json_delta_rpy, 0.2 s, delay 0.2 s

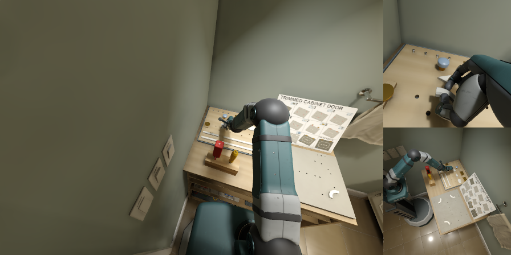R 696 160 56, 15 42 -90, 94 -33 0, 3, tips 18 33 107, 19 58 108, 6 44 63. Base. Camera 13 194 837, 60 18 -78, 28 -96 0

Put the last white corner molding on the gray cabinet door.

{"arm": {"position": {"x": -9.8, "y": -46.0, "z": 4.3}, "rotation": {"roll": 0.1, "pitch": -0.1, "yaw": -4.4}, "grip": 0.00}}
